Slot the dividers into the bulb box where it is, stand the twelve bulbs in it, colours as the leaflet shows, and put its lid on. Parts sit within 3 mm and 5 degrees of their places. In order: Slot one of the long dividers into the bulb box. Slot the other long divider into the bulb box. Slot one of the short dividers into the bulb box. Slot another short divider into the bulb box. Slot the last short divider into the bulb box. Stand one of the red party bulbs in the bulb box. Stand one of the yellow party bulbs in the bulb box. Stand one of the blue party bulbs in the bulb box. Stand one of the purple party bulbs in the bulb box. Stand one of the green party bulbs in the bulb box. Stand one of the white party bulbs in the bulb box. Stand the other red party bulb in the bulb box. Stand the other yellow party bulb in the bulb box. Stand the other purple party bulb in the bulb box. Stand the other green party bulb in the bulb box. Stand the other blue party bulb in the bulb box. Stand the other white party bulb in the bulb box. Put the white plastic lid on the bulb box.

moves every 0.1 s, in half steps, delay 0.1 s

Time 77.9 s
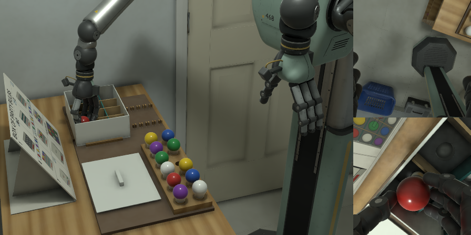C531 R425730633492598482543519588039t500472645i523522646m500530647r477522646e480614683 L564642496500600500445500584126t500576645i523426647m500426647r477426647e636562479

Rt500503500m500495499
Rt500501500m500499500
Rt500499500i500501500m500501500r500501500
Rm500501500
Rt500499500i500502500m500501500r500502500
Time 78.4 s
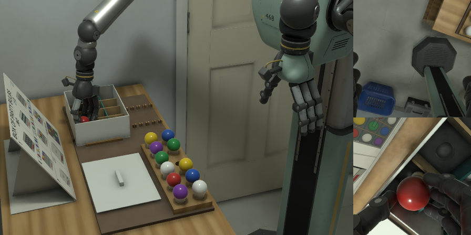C531 R425730633492598482543519588042t500471645i523522646m500531648r477522646e480614683 L564642496500600500445500584126t500576645i523426647m500426647r477426647e636562479

Rt500498500i500502500m500501500r500502500
Ri500505500r500505500
Ri500505500m500499499r500505500
Rm500498499
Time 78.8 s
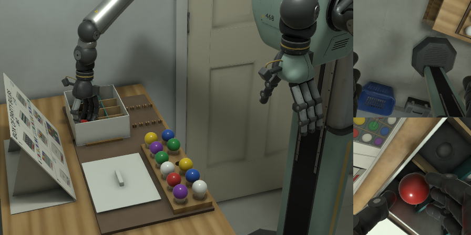C531 R425730633492598482543519588044t500470645i523526646m500532648r477526646e480614683 L564642496500600500445500584126t500576645i523426647m500426647r477426647e636562479

Rm500497499
R503486501
R503466501m500499500
R517452489502500499500t500498499i500503500m500502500r500503500
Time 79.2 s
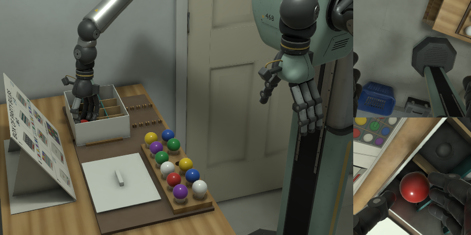C531 R425728633492598482543519588042t500470645i523528646m500529647r477528646e480614683 L564642496500600500445500584126t500576645i523426647m500426647r477426647e636562479

R542450473e499468510
R566464455503500498500t500498500r500502500e500478504
R583482444505498497500e496488493
R590496440505498497500
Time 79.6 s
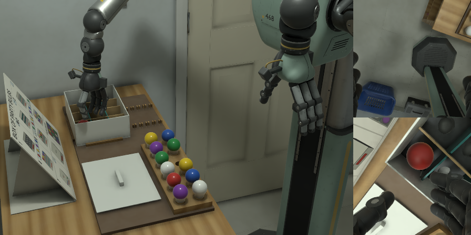C531 R437719624493599485543516589046t500468645i523531646m500531647r477531646e481608686 L565642496500600500445500584126t500576645i523426647m500426647r477426647e636562479

R590500440505498497500
R591500439505498497500
R591500439505498497500
R592500440505498497500
